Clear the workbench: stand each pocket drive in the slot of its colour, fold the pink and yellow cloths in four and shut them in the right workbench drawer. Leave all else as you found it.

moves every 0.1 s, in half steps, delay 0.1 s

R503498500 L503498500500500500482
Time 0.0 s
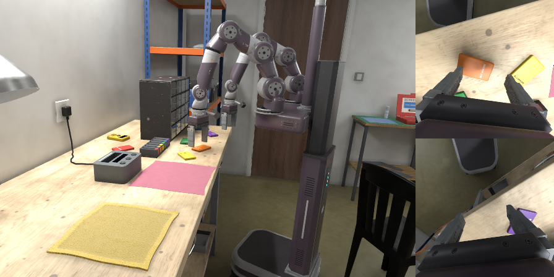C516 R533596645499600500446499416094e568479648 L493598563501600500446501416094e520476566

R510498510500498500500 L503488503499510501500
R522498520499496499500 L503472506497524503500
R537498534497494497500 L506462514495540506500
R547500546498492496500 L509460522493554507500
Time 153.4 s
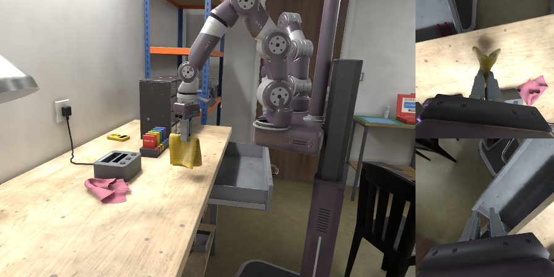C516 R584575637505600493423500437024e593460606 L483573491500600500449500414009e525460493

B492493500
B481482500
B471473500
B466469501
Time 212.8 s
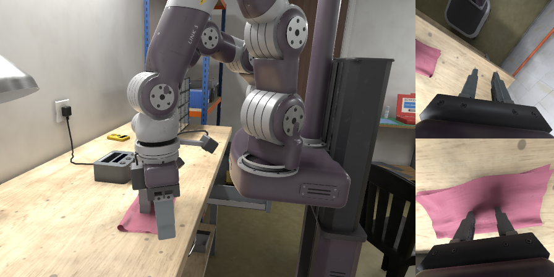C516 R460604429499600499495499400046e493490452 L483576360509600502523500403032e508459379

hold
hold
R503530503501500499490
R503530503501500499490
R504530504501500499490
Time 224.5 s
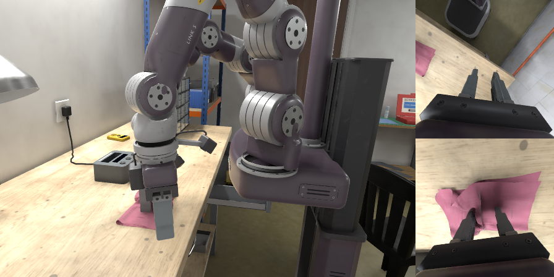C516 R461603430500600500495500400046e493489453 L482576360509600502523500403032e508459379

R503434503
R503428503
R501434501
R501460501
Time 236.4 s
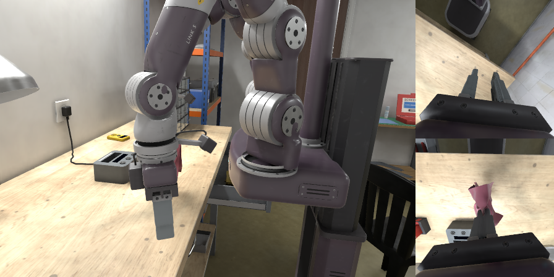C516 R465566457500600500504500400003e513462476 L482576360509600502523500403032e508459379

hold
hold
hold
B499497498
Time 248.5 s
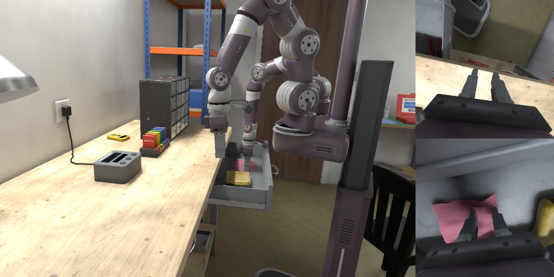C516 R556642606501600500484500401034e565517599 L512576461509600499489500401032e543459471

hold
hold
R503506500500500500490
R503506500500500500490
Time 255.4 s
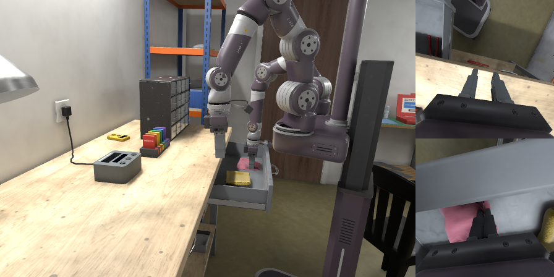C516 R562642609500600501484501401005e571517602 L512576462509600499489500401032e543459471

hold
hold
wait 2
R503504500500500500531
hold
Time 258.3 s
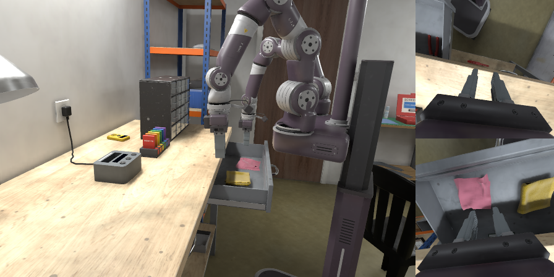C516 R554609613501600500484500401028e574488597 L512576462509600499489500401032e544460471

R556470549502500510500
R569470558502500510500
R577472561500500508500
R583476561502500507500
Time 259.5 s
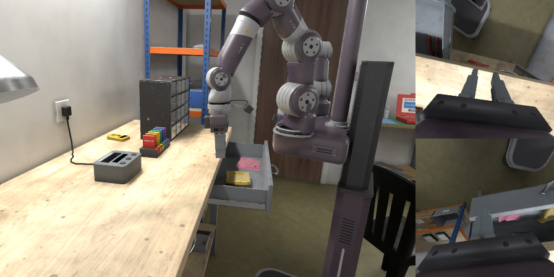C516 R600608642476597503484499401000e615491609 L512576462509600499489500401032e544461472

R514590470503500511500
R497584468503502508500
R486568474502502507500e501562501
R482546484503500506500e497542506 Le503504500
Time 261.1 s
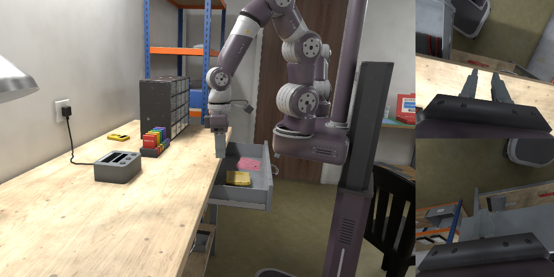C516 R601634635466594506484500401000e621514610 L512576462509600499489500401032e545461472

R454498506500502503500
R459498506502502507500
R449498508503500514500e483510506
R437498509504500520500
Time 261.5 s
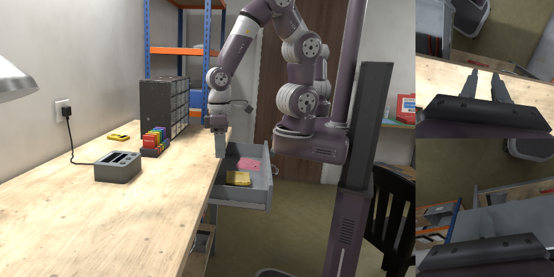C516 R592633636464593506483500401000e615515610 L512576462509600499489500401032e545461472

R423498513504500525500e479522505 Le497500497
R418498514505500527500e480526504 Le497500497
R418498514505500527500
R420498516505500527500
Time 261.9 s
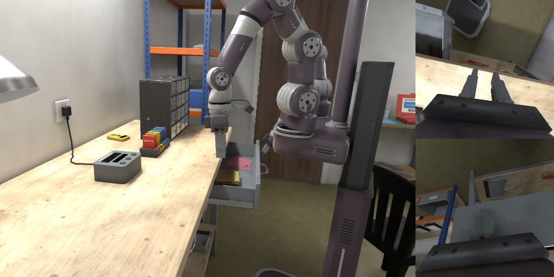C516 R577633638449586508483500401000e611519611 L512576462509600499489500401032e544460472

R421498514505500527500
R421498514505500527500
R421498514505500527500
R420498516505500527500
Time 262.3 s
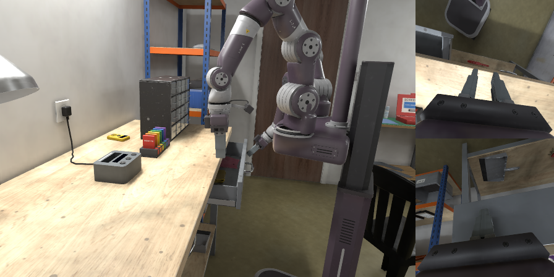C516 R560633641433573511483500401000e605527610 L512576462509600499489500401032e544460472

R420498516504500528500
R421498514504500528500
R421498514505500527500
R423500513505500524500
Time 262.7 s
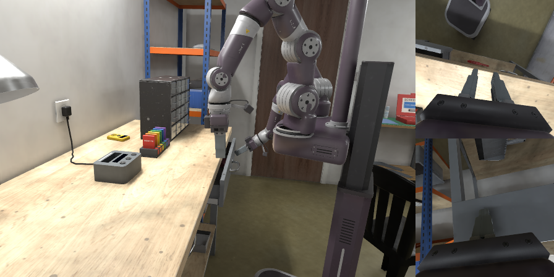C516 R542633644419558513484500401000e600538610 L512576462509600499489500401032e544460472

R430500511504500520500e475550485 Le499500499
R442500509502500513500e481540485 Le497500497
R456498509
R468498505501502501500
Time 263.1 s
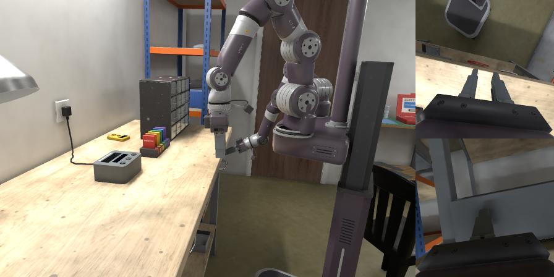C516 R527633647412544514484500401000e594548608 L512576462509600499489500401032e544460471

R475498504
R485500502500500500500
R493500502
hold
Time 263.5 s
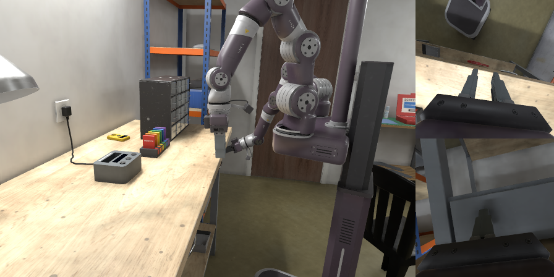C516 R521633648411544515483500401000e591550608 L512576462509600499489500401032e544460471

hold
hold
R515498498500500500540
R539498493500500497540
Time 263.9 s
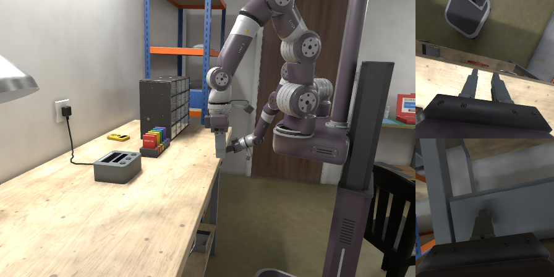C516 R521633648411543515483500401000e591550608 L512576462509600499489500401032e544460471

R567500486498500490540
R583498484497500483529
R590498482495500476500
R587498483495500473500e526438513 Le500498500
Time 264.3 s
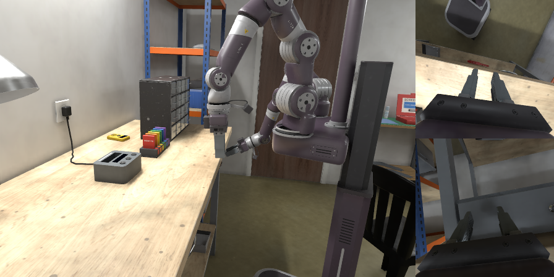C516 R533633646414549515483500401060e597544608 L512576462509600499489500401032e544460471

R577500484495498473500e520444516 Le501500499
R562500486496498477500e519456512 Le503500503
R537500493498500487500e512476505
R514498497e506492503
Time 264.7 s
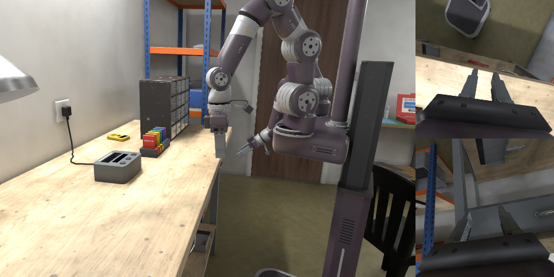C516 R550633643425564513483500401060e602533610 L512576462509600499489500401032e544460471

Re501500501
hold
hold
hold
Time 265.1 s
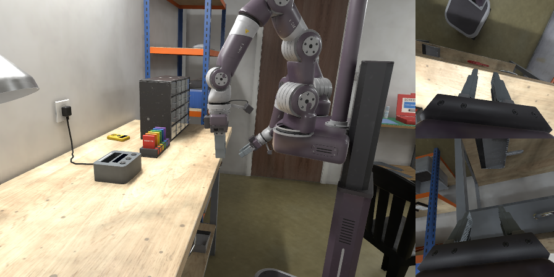C516 R551633643426566513483500401060e603532610 L512576462509600499489500401032e544460471

hold
hold
hold
hold
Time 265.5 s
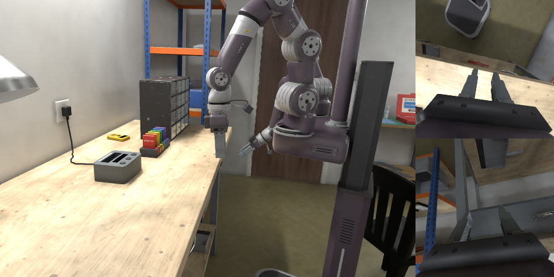C516 R551633643426566513483500401060e603532610 L512576462509600499489500401032e544460471

hold
hold
hold
hold
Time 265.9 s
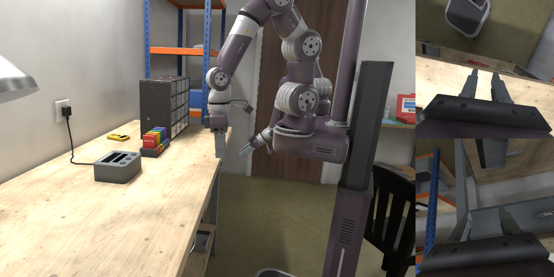C516 R551633643426566513483500401060e603532610 L512576462509600499489500401032e544460471

done
